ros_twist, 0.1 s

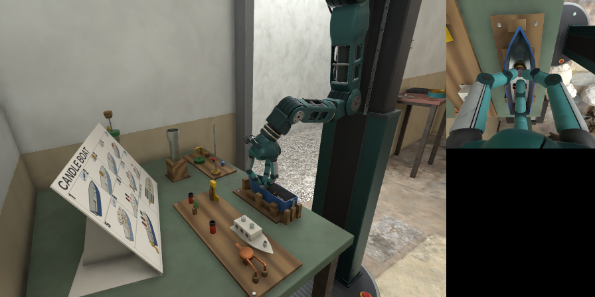R 338 -43 72, 0 0 -100, -85 53 0, 10, tips 0 -15 153, 10 6 152, -12 7 152. Base. Camera 811 435 460, -52 -77 -38, -82 57 -3

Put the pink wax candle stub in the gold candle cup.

twist: {linear: {x: 0.006, y: 0.002, z: 0.033}, angular: {x: 0.00, y: 0.00, z: 0.00}}
gripper: {position: 0.015}
thumb: {thumb_x: 0.000, thumb_y: 0.000, thumb_z: 0.000}
index: {index_x: 0.000, index_y: 0.000, index_z: 0.000}
middle: {middle_x: 0.000, middle_y: 0.000, middle_z: 0.000}
cmd_vel: {linear: {x: 0.000, y: 0.000}, angular: {z: 0.00}}
